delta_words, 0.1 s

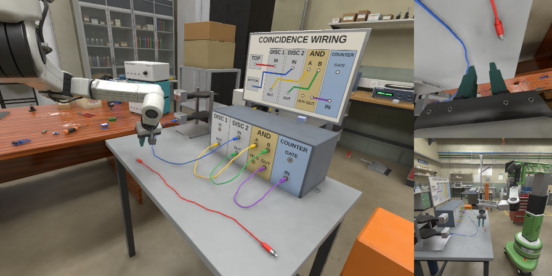R -253 382 837, -30 84 46, -84 0 -54, 27. Base. Camera 457, 2 39 92, 100 -5 0

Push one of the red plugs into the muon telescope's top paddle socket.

R left 5 down 11 near 31 ccw 9 B500500500
